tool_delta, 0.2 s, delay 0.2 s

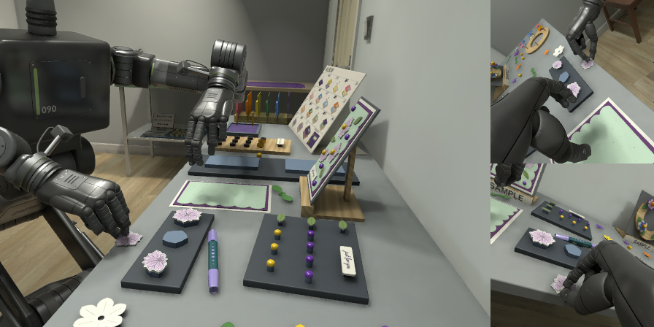R -200 307 528, 39 91 13, 89 -34 -31, 0, tips 16 34 124, 19 47 124, 6 44 66, -10 42 58, -22 41 54. L -80 222 705, -1 100 -4, 28 4 96, 66, tips 15 -6 125, 24 -87 125, 6 -87 125, -10 -40 66, -21 -39 59. Base. Camera 325, 1 32 95, 100 -3 0

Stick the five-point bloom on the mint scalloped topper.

R507502499499500500500t500524491i503480490m500501498r500501498l501501498 L500500500500500500499t500500499i500500500m500500500r500500500l500500500 B500500500
